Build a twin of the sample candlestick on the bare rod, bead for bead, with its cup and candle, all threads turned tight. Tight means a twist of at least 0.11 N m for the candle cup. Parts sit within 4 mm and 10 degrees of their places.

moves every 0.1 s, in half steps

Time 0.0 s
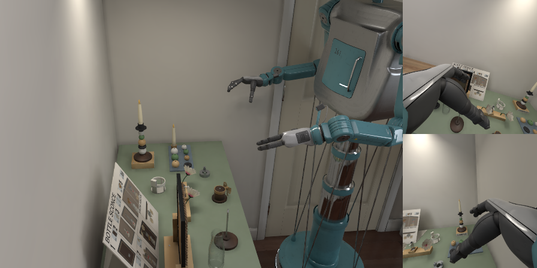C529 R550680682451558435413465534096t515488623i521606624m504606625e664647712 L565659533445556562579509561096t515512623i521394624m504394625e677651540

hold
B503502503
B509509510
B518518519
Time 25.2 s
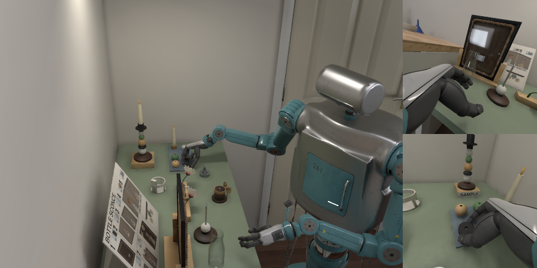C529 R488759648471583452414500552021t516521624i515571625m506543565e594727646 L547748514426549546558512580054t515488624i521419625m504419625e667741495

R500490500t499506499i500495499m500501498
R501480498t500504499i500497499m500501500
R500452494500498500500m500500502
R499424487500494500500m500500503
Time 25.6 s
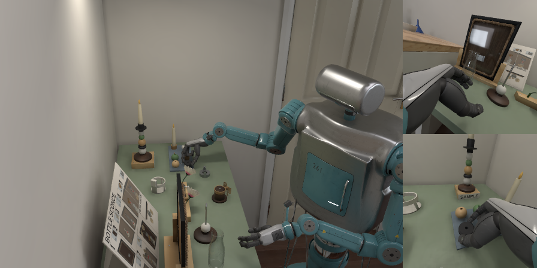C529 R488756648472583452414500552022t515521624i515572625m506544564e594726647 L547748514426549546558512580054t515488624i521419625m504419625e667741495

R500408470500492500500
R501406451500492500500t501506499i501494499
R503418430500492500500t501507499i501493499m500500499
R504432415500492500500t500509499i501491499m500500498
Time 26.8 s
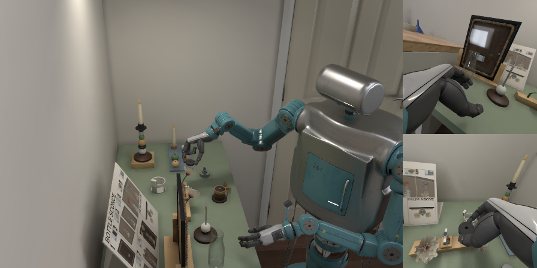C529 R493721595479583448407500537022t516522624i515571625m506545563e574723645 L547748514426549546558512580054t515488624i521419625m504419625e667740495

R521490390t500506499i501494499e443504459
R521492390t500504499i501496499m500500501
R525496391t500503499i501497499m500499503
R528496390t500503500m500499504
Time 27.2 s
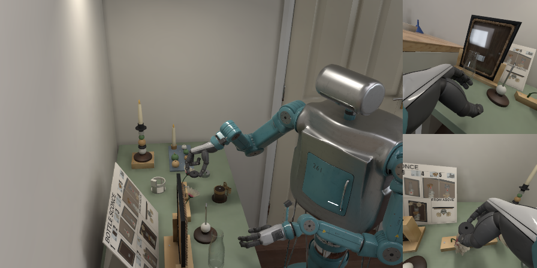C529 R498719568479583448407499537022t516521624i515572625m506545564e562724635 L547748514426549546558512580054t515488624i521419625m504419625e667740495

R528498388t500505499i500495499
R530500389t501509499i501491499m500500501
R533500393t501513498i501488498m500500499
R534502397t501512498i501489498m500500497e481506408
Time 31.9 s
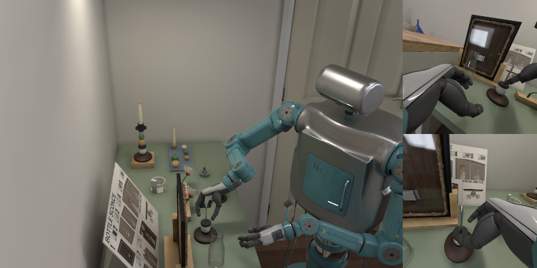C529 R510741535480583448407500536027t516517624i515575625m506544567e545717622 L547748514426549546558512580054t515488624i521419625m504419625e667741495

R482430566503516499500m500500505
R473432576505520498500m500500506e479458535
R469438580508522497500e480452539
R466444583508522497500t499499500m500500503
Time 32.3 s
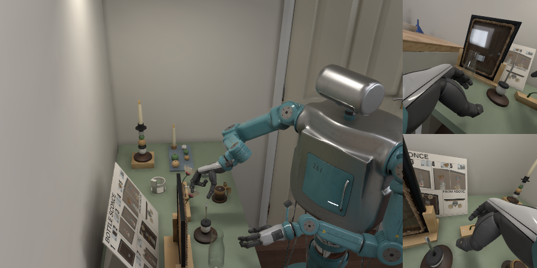C529 R503726552474585455413500549036t516512624i515582625m506544573e541708630 L547748514426549546559512580054t515488624i521419625m504419625e667741495

R464450587505522498500
R463458591505522498500
R462464593506522496500
R461472596506522496500e510428565
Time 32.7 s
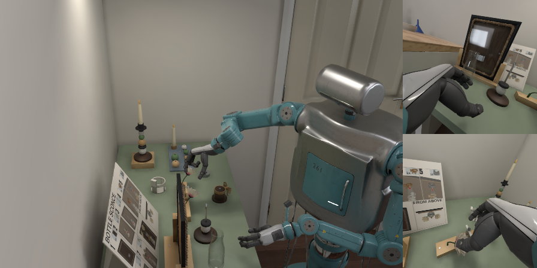C529 R495718572470588462422500563037t515511624i515582625m506544574e541697642 L547748514426549546559512580054t515488624i521419625m504419625e667740495

R462482599506522496500e515412569
R467490586505518498500
R475498566503514497500e513410542
R480500550503512499500e511436526
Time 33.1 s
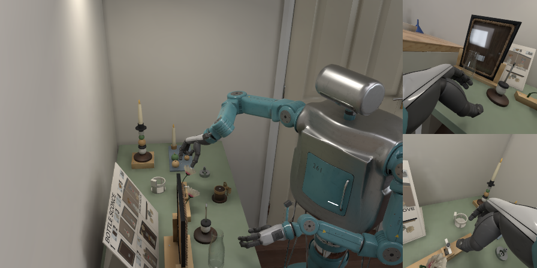C529 R489716589467589469431500572037t515511624i515582625m506544574e544678654 L547748514426549546559512580054t515488624i521419625m504419625e667740495

R484500545503510499500e520502519
R480508559503510497500
R472518584503512497500
R469526597
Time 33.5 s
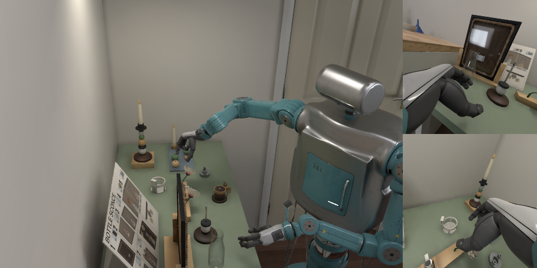C529 R483719604467590473436500577037t515511624i515582625m506544574e552686658 L547748514426549546559512580054t515488624i521419625m504419625e667740495

R470534600502504501500
R471542598e565546520
R475548593e556530516
R476556590
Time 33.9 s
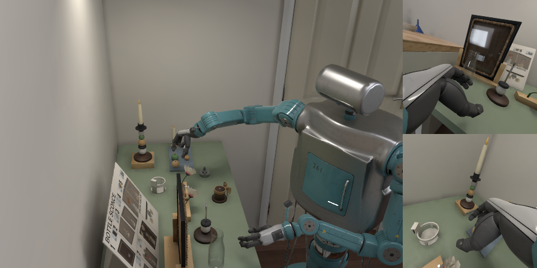C529 R477728625467591474437499577037t515511624i515582625m506544574e566697662 L547748514426549546559512580054t515488624i521419625m504419625e667740495

R478562584
R483568579
R485574574
R488570562e519510501
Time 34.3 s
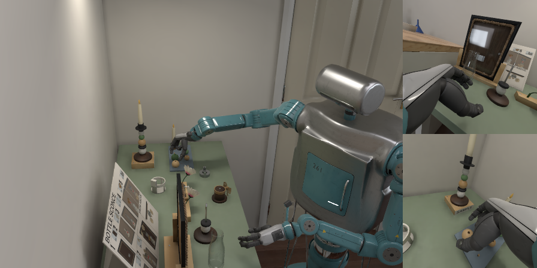C529 R474743642467591474437499577037t515511624i515582625m506544574e573703663 L547748514426549546559512580054t515488624i521419625m504419625e667740495

R493558543
R497536523
R499516508
hold
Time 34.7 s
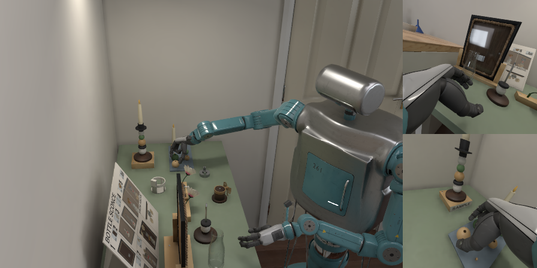C529 R473750647466591474437499577037t515511624i515582625m506544574e575704663 L547748514426549546558512580054t515488624i521419625m504419625e667740495

hold
hold
R501516498t500506500i500494500
R501534498t500512500i500489500
R501536498t500504500i500496500
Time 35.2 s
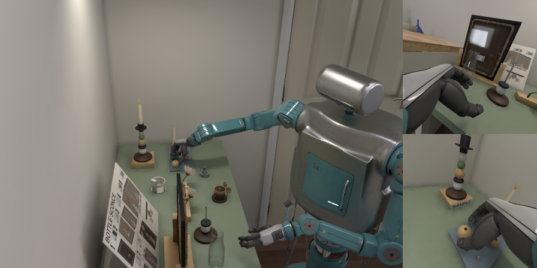C529 R473754646466591474437499578029t515516624i515577625m506544574e575705662 L547748514426549546558512580054t515488624i521419625m504419625e667740495

R500526500t501510499i501491499m500500498
R500516500t500501500i500497500m500500501
Rt500503500i500496500m500500501
Rm500500501
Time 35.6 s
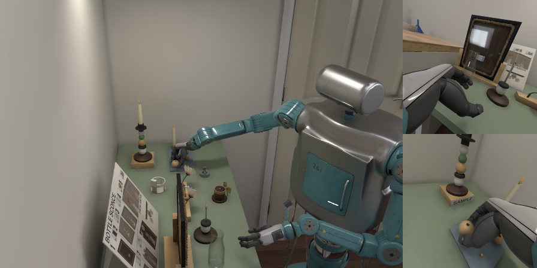C529 R473757646466590474437499578022t515521624i515572625m506543574e575707661 L547748514426549546558512580054t515488624i521419625m504419625e667740495

R500498500t501511498i501489498m500500498
R500490500t501519495i502482495m500500497
R500478500500498500500t501519495i502481495m500500497
R500456496500488500500t501517496i502483496m500500497e501470520
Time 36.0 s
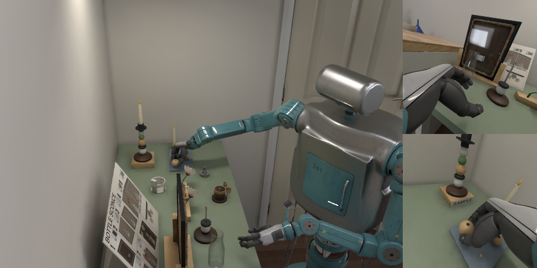C529 R473755646466590474437499577018t515524624i515570625m506544572e575706661 L547748514426549546558512580054t515488624i521419625m504419625e667740495

R501432487500474500500t501515497i502485497m500500497
R504418469500462500500t501513497i502487497m500500497
R505418450500454500500t501511498i501489498m500500497
R508426434500452500500t501508499i501492498m500500497
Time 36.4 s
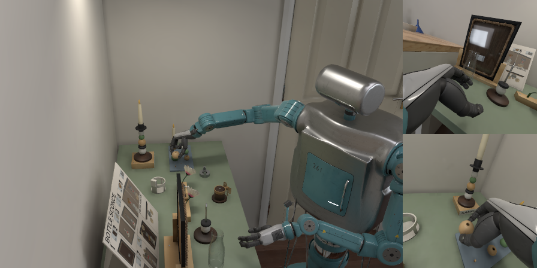C529 R474739640474591466419499558018t515523624i515570625m506544568e576697667 L547748514426549546559512580054t515488624i521419625m504419625e667741495

R512436423498452499500t501506499i501494499m500500497
R513446415498450499500t501504499i501495499m500500497
R516456409500450500500i501496499m500501499e477470504
R518462408500452500500t500504499i500497499m500501501e473468502
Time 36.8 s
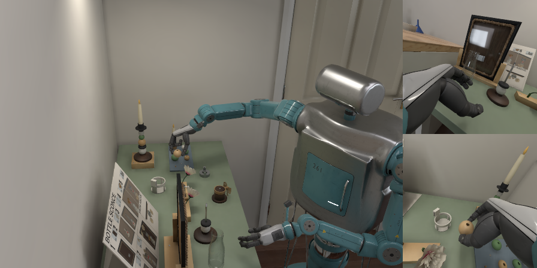C529 R477728624486590460404499530019t515522624i515570625m506544565e572690668 L547748514426549546558512580054t515488624i521419625m504419625e667741495

R519466406498452499500t500506499i500495499
R520472404498452499500t501509499i501491499m500500501
R523476401500452500500t501512498i501488498m500500499
R523478401500452500500m500500498
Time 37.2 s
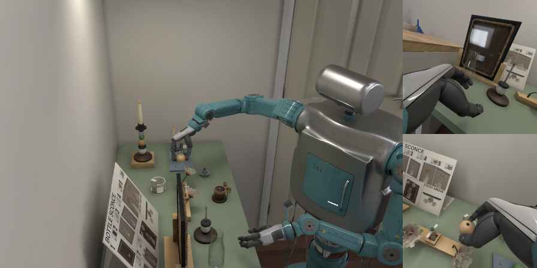C529 R483721600503591458401499489019t515523624i515570625m506544566e564685667 L547748514426549546558512580054t515488624i521419625m504419625e667741495

R525480402498456499500t501510498i501490497m500500497
R527484403498472499500t501507499i501493498
R529486402500488500500t501505499i501495499m500500499
R532488401m500500502
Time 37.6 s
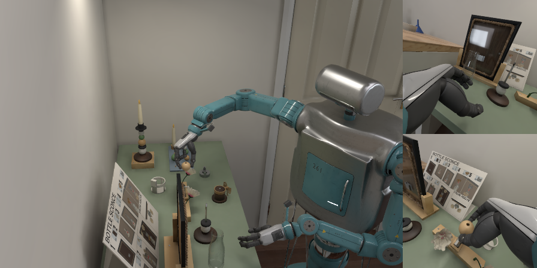C529 R489717579513591460405499468019t515523624i515570625m506544563e553677662 L547748514426549546558512580054t515488624i521419625m504419625e667741495

R534490401t500506499i501494499
R535492404i501493499
R537494405t500507499
R539496404m500500499e443434438
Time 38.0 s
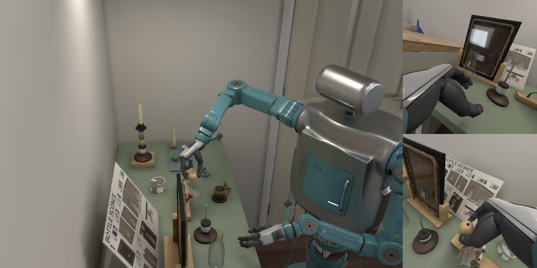C529 R497715558513591460405499467019t515523624i515570625m506545565e541663653 L547748514426549546558512580054t515488624i521419625m504419625e667741495

R541500405e445444428
R541502405
R542504409t501505499i501494499m500500501
R536510428i501495499
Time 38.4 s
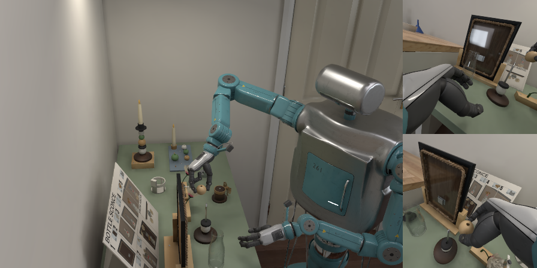C529 R506716537513591460406499467019t515523624i515570625m506544564e530652635 L547748514426549546558512580054t515488624i521419625m504419625e667740495

R527512450t500504499m500500502e479474440
R515508474i500495499
Rt500506499i500494499
Rt501508499i501493499
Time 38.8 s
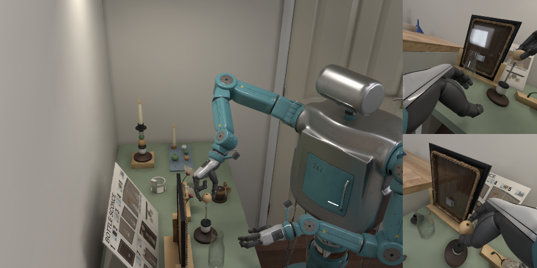C529 R510718530513591460405499468020t515522624i515570625m506544566e527649626 L547748514426549546558512580054t515488624i521419625m504419625e667741495

Ri501492499m500500498
hold
Rt501506499i501493498
Rt500504500i500496499m500500501e502488496
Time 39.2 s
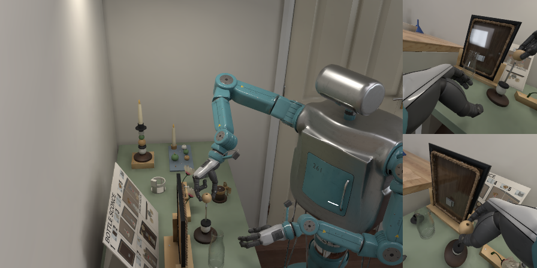C529 R510718531513590459405499468019t515523624i515570625m506544564e527649627 L547748514426549546558512580054t515488624i521419625m504419625e667740495

Ri500497499m500500502e504466484
Rm500499503e507448477
Rt501504499e510444471
Rm500500502e511446468
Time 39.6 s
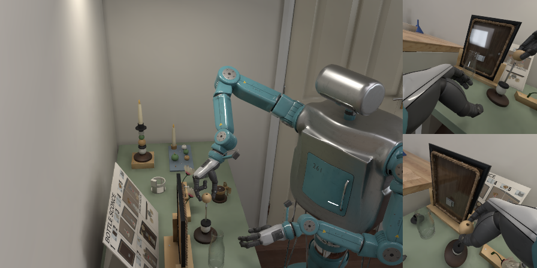C529 R510718531513590459405499467019t515522625i515571625m506544567e529639622 L547748514426549546558512580054t515488624i521419625m504419625e667741495

Rt500502500i500497500m500500502e513446462
Rt500504499i500496499m500500502e515448459
Rt500506499i501494499e511466472
Rm500500499
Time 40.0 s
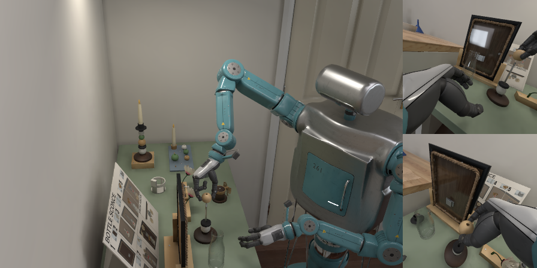C529 R510717530513590459405499468019t515522624i515570625m507544569e532630615 L547748514426549546558512580054t515488624i521419625m504419625e667741495

hold
Rm500500498
hold
Rm500501498
R500504500
R501510498
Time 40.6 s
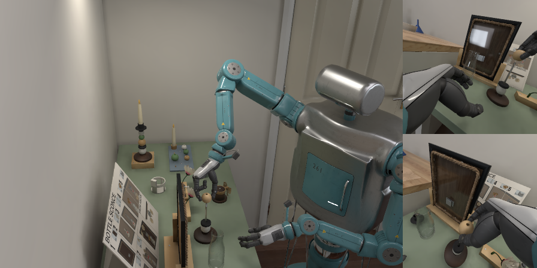C529 R510718531513591460405499467020t515523624i515570625m507544566e531630615 L547748514426549546558512580054t515488624i521419625m504419625e667741495

R501516498e487526510
R500520500e486532514
R499528502e486532503
R500538500e484532496
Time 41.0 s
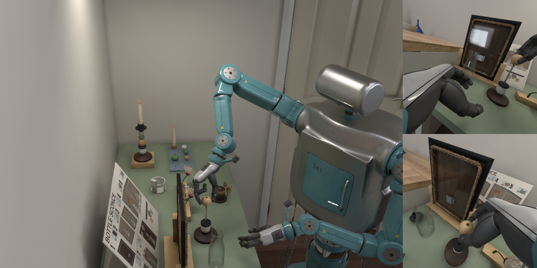C529 R510722531513591460405499468020t515523624i515570625m507545566e529636616 L547748514426549546558512580054t515488624i521419625m504419625e667740495

R501550498e481542492
R500562500e480552492
R500564500e481552492
R500560500e484550491
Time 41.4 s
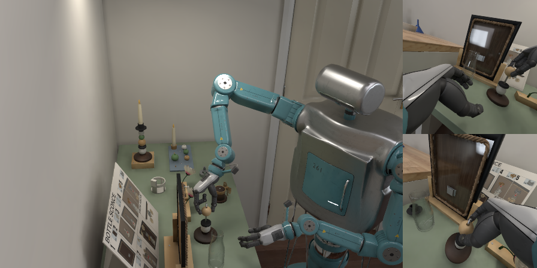C529 R510733530513591460405499467020t515523624i515570625m507545566e525646614 L547748514426549546558512580054t515488624i521419625m504419625e667740495

R502544501e487538495
R500526500e495522496
R500514500e497510497
R500504500e499502502
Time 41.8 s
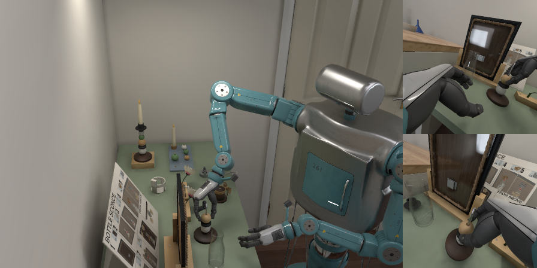C529 R510742530513591460405499468020t515523624i515570625m507545566e523651612 L547748514426549546558512580054t515488624i521419625m504419625e667740495

hold
hold
R500500500500498500500t501504499i500496499
Rt500501500i500499500
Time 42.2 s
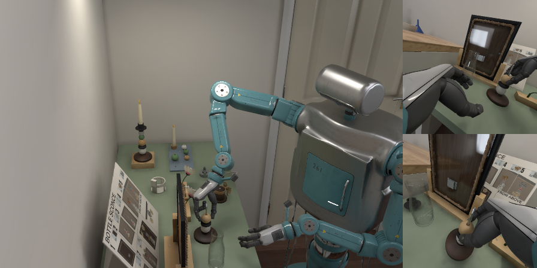C529 R510742530513591460406499467020t515523624i515570625m507545566e523651613 L547748514426549546558512580054t515488624i521419625m504419625e667741495

R500498500t500499500i500501500
R498492504499502502500t500499500i500501500
R494472526497514501500t500498500i500502500
R490454550498530499500t500497500i500502500
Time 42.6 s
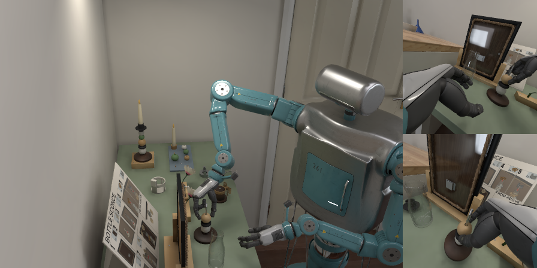C529 R509739532511590458404498471022t515521624i515572625m507545566e524650616 L547748514426549546558512580054t515488624i521419625m504419625e667741495

R488448577498542499500t500495500i500505500m500500502e524472562
R485452593498548499500i500505500m500499505e531482578
R484460603498552499500m500500506e536504591
R484470608498552499500m500499505e541522595
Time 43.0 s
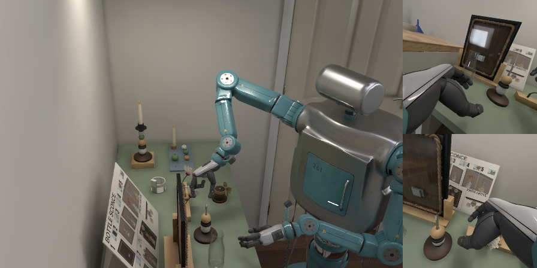C529 R505728551497589455400499505029t515517624i515577625m507544570e530647633 L547748514426549546559512580054t515488624i521419625m504419625e667741495

R484478608500550500500m500500504e546540594
R484482608500550500500
R486488598500546500500
R488494582500540500500e564640570
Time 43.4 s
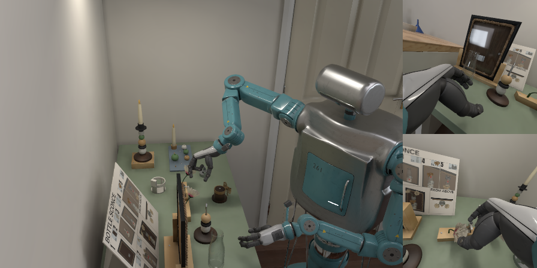C529 R501724574481589458408499540029t515516624i515578625m507544574e542662653 L547748514426549546559512580054t515488624i521419625m504419625e667740495

R489498580500538500500e568640550
R487498596499544502500e573612534
R485500611499550502500e571580527
R484502612499552502500e560556518
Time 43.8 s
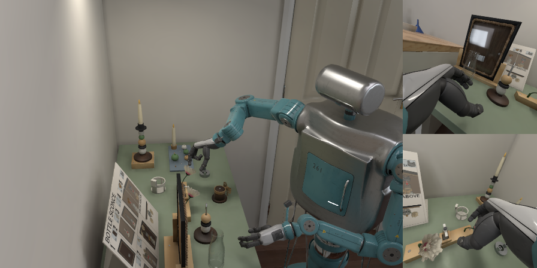C529 R498723593468588465425499566029t515516624i515578625m507544574e557688662 L547748514426549546559512580054t515488624i521419625m504419625e667740495

R482506612499552502500e551542512
R483510610501552503500e542532509
R484514608501554503500e531524504
R482516607501552503500e525520502
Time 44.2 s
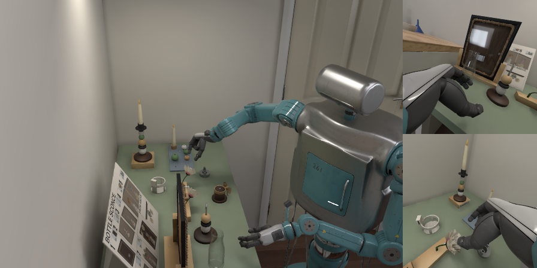C529 R494725618456587479456499590029t515516624i515578625m507544574e567695664 L547748514426549546559512580054t515488624i521419625m504419625e667740495

R482520607501552503500e519516501
R483524605501552503500e513514499
R484528603501552503500e506512496
R484532602501552503500e499512493
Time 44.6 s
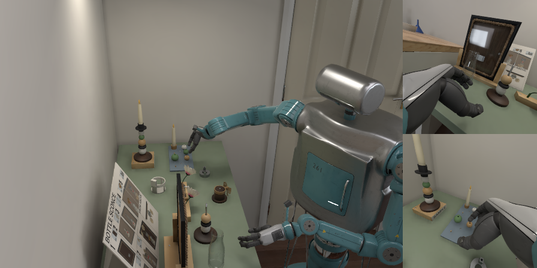C529 R490730641450587497493499600029t515516624i515578625m507544574e571699664 L547748514426549546558512580054t515488624i521419625m504419625e667740495

R483538599501550503500e492510493
R482542596501550503500e486516486
R483548595501550503500e480522479
R485558589501550503500e472520473
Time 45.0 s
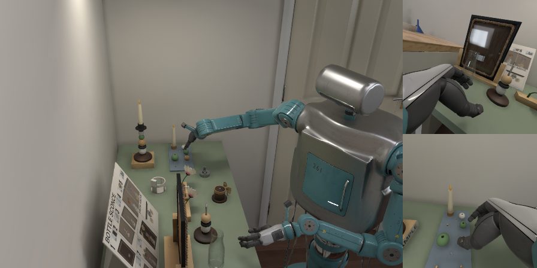C529 R487739663452586516530499595029t515516624i515578625m507544574e568702661 L547748514426549546558512580054t515488624i521419625m504419625e667741495

R488564577503546503500e468516472
R490558556501530503500e477512478
R492546536502512501500
R498524516
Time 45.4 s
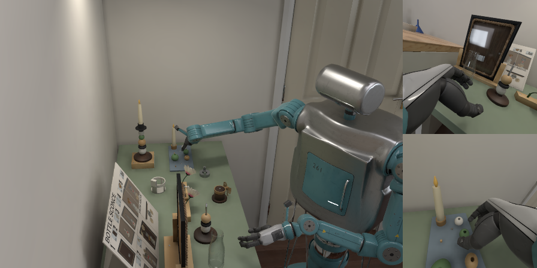C529 R485752677456585527551499586029t515516624i515578625m507544574e563705656 L547748514426549546558512580054t515488624i521419625m504419625e667740495

hold
hold
R499514497t500501500i500499500
R499528497t500507500i500494500
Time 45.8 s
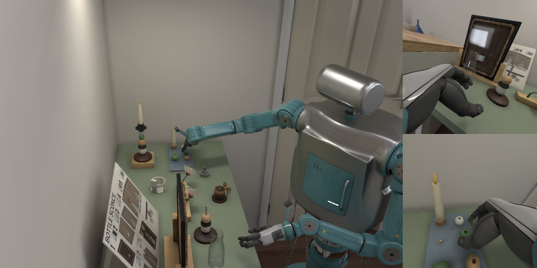C529 R485753677456585528551499586029t515516624i515578625m507544574e563706656 L547748514426549546558512580054t515488624i521419625m504419625e667740495

R500530500t500512500i500488500
R500522500t500502500i500498500
R500512500t501509498i501491498m500500498
Rt500502500i500496500m499500500
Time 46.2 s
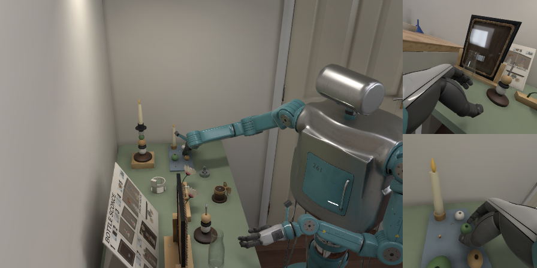C529 R485758677456585528551498586018t515524624i515570625m507544574e563708654 L547748514426549546558512580054t515488624i521419625m504419625e667740495

Rt500503500i500497500m500500501
Rm500500501
R500492500t501509498i501492498m500500498
R499480497t501517495i502484495m500500497
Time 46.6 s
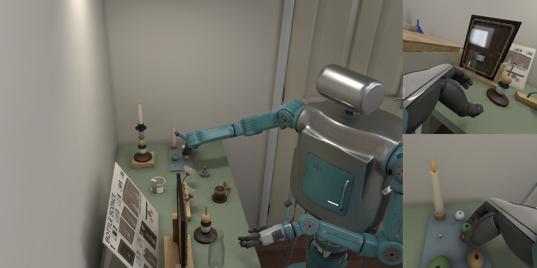C529 R485758677456585528551499586013t515527624i515566625m506544574e563708654 L547748514426549546558512580054t515488624i521419625m504419625e667740495

R497458486500490500500t502519494i503482494m500500497
R497442471500478500500t502519494i503481494m500500497e516476528
R494436446500466500500m500500497e518474529
R492440425500460500500m500500497e513480521
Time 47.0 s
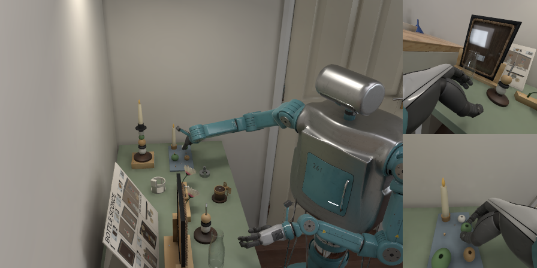C529 R484747670452585521538499593010t515529624i516565625m506544569e566704659 L547748514426549546558512580054t515488624i521419625m504419625e667741495

R492448415500458500500t502517495i502483494m500500497e507484514
R493454411500458500500t501516495i501484495m500500497e503486510
R497458408498460499500t501515496i501485496m500500497e498488506
R497460406498460499500t501514496i502486496m500500497e494488504
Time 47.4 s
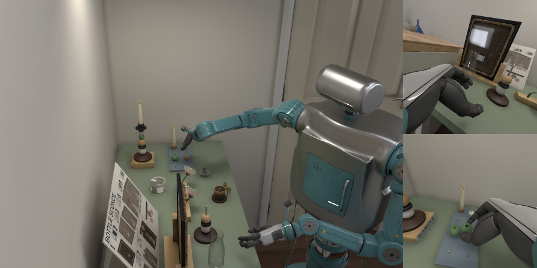C529 R482736650448585505508499600011t515529624i515565625m506544566e567700661 L547748514426549546558512580054t515488624i521419625m504419625e667740495

R497464406500458500500t501513497i502487497e488486502
R498466404500458500500t501511497i502489497m500501498e486484503
R503468404498458499500t500509498i501491498e483482499
R503470402498458499500t500508498i501492498e477480497
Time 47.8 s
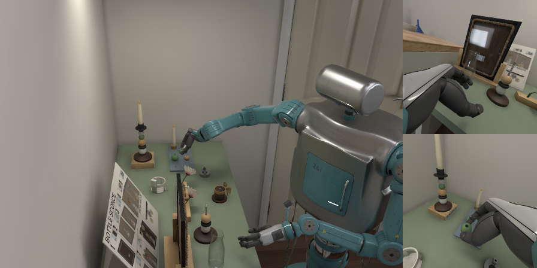C529 R482729629449585489476499597011t515528624i515565625m507545563e563697661 L547748514426549546558512580054t515488624i521419625m504419625e667740495

R505472403498458499500t500507498i501493498e476480496
R508476402500458500500t500506498i501494498e472478495
R510476402500458500500t500505499e467472491
R510476401498458499500t500507498i501493498e464464492
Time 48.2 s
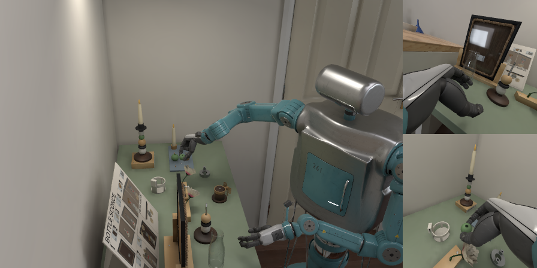C529 R484723607455585474448498585012t515528624i515565625m507545563e557691660 L547748514426549546558512580054t515488624i521419625m504419625e667741495

R513478399498458499500t501512497i502489497e460456488
R515482400498458499500t501515496i502486496e459450485
R518484404498458499500t501515496
R517486410498460499500t501515496i502485496e469486476
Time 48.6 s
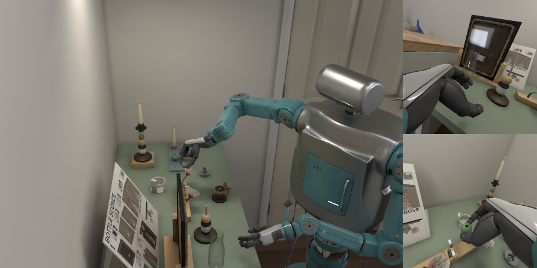C529 R488719585465585461424499565011t515528624i515565625m507545563e547680656 L547748514426549546558512580054t515488624i521419625m504419625e667740495

R520488409498462499500i502486496
R524490400498460499500t501514496
R528490399499458502500t501513497i502488497
R530492400499458502500t501512497i502489497
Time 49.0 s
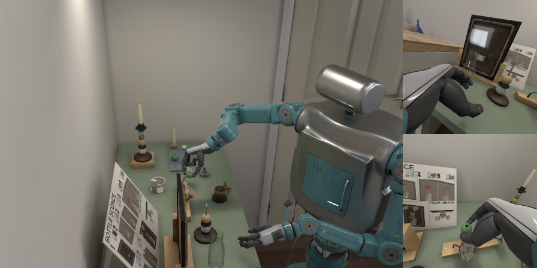C529 R494717564478585453408499540011t515528624i515565625m507545563e542692647 L547748514426549546558512580054t515488624i521419625m504419625e667741495

R534494401498464499500t501511497
R538498403498472499500t500509498i501490497
R542502407500484500500i501491497
R548506409500494500500t501508498i501492498
